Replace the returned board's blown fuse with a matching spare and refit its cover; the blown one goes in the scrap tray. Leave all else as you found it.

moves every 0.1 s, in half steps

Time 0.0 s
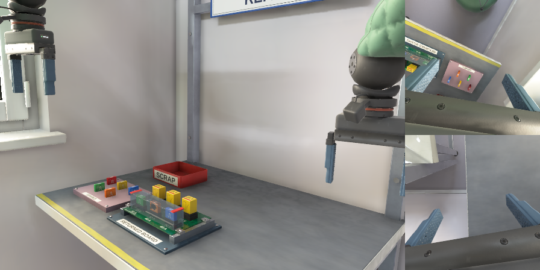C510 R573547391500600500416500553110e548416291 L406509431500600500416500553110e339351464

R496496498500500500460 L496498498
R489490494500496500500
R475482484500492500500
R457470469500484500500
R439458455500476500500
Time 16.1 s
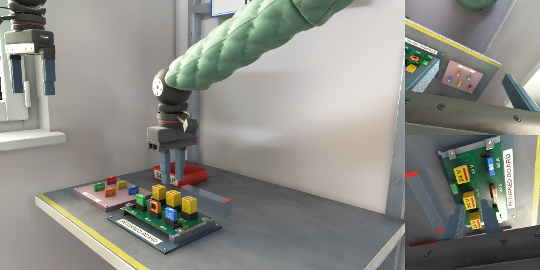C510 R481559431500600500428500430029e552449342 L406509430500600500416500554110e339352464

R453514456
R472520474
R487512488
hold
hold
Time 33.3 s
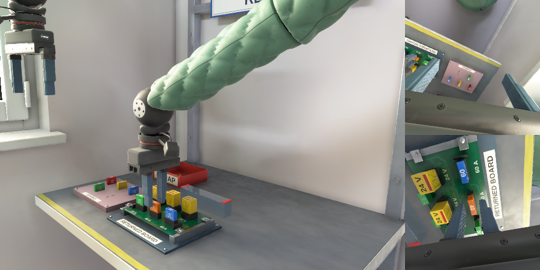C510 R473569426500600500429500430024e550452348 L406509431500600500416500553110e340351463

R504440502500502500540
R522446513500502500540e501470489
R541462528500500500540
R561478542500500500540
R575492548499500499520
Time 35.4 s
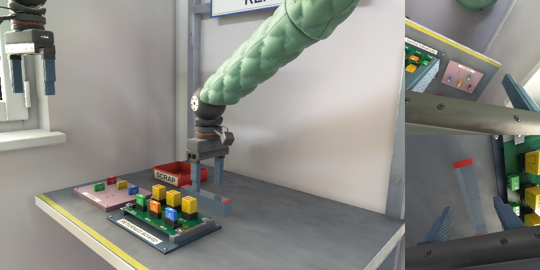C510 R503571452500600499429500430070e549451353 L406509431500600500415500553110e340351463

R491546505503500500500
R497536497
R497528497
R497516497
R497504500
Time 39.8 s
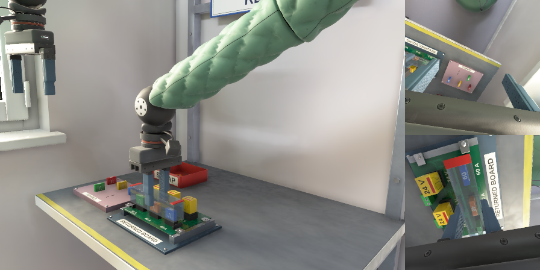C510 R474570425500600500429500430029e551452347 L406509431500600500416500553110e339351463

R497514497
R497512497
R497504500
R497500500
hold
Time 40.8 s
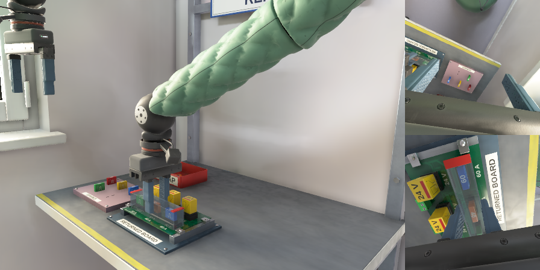C510 R474573425500600500429500430029e550454348 L405509430500600500415500553110e340351463

hold
hold
R499518499
R499508499
R499502499
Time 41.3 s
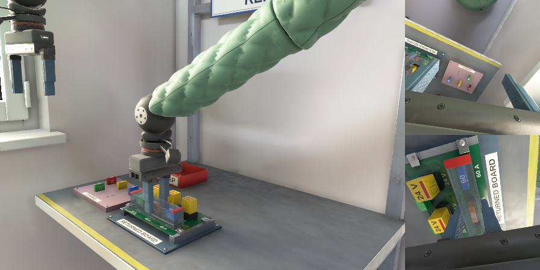C510 R474573425500600500429500430029e550454348 L406509431500600500416500553110e340352464

R499496499
R497494500
hold
hold
hold
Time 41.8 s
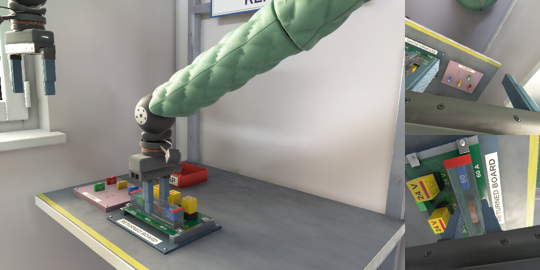C510 R474573425500600500429500430029e550454348 L406509431500600500415500553110e340351463

R497494500500500500516
hold
hold
hold
R499496499
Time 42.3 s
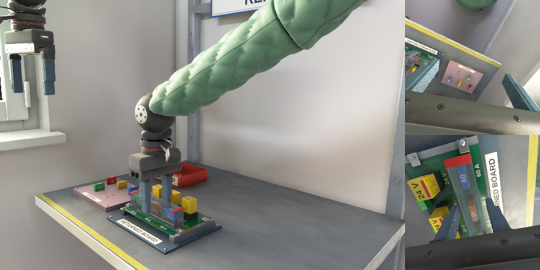C510 R474573425500600500429500430045e551454348 L406509431500600500415500553110e340351463

R499482499
R499464499
R497444500e502468493
R499428496500500497535e502462487
R508420488e506456471
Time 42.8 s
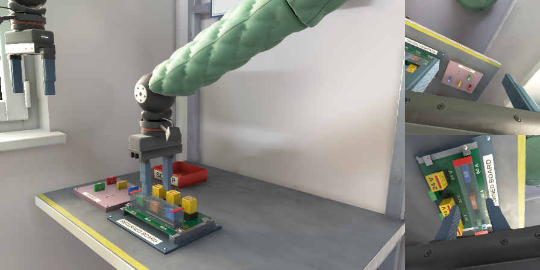C510 R474560424501600500429501430045e551448345 L406509431500600500416500554110e340351463

R517418477
R527424468
R532432464
R527448470
R517464480
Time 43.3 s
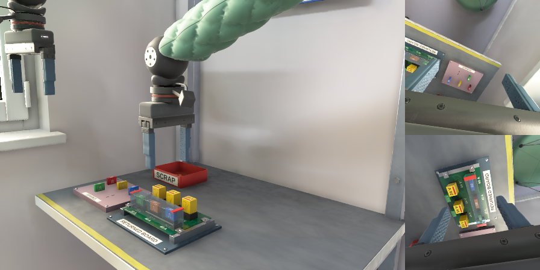C510 R482543417500600501429501430080e554439327 L406509430500600500415500553110e340351463

R506480489
hold
hold
hold
hold
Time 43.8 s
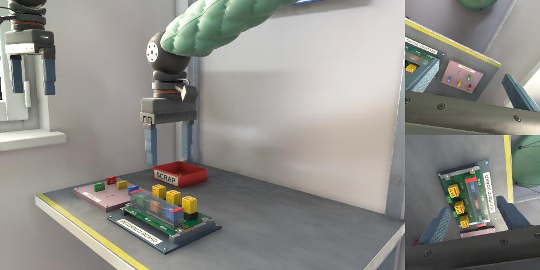C510 R482542416501600500429500430080e554438325 L406509431500600500415500553110e340351463

hold
hold
hold
hold
hold
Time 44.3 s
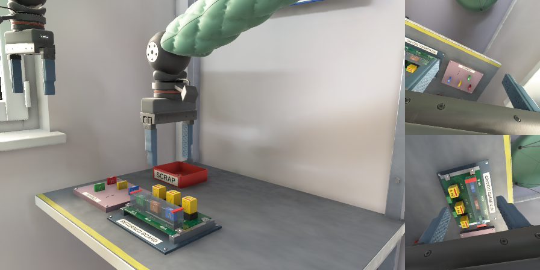C510 R482542416501600500429501430080e554438325 L406509430500600500416500554110e340351463

hold
R497498500
hold
hold
hold
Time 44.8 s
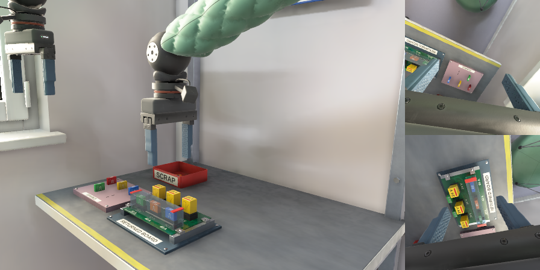C510 R482542416501600500429501430080e554438325 L406509430500600500416500553110e340351463

hold
hold
hold
hold
hold
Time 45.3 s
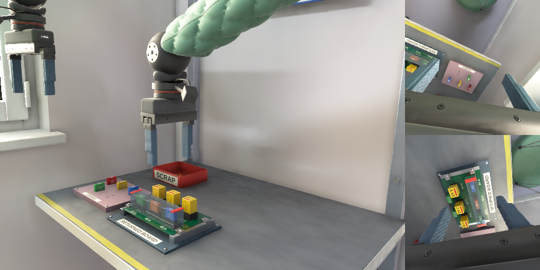C510 R482542416501600500429501430080e554438325 L406509430500600500416500553110e340351463

done
